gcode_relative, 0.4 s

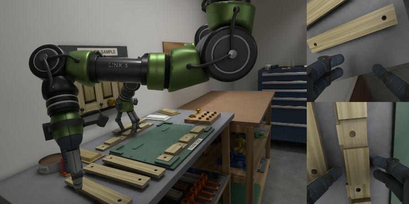R 629 -6 22, -5 -1 -100, -100 0 5, 46, tips 0 -32 145, 12 31 147, -12 31 147. L 394 437 92, 18 -11 -98, -85 48 -21, 43, tips 0 31 145, 12 -29 147, -12 -30 147. Base. Camera 3 678 320, 56 -81 -19, -83 -55 -9

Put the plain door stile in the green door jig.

T1 G91 G1 X-0.5 Y0.1 Z-5.2 A0.1 B0.1 C0.0 S46.6
T2 G91 G1 X0.0 Y0.0 Z0.0 A0.0 B0.0 C0.0 S43.2
